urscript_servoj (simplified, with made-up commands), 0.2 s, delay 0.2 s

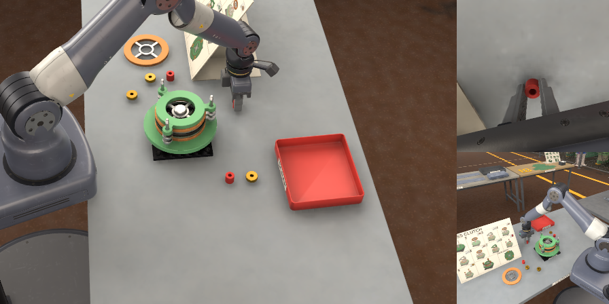R joints -7 63 70 0 47 25, 597 63 818, 1 0 -100, -30 -95 0, 21. Torso joints 541. Base. Camera -95 -1137 2277, 31 56 -77, 90 -44 5
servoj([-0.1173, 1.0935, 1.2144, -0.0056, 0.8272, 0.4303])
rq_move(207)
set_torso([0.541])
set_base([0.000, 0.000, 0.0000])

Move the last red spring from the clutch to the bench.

servoj([-0.1169, 1.0959, 1.2123, -0.0065, 0.8270, 0.4305])
rq_move(175)
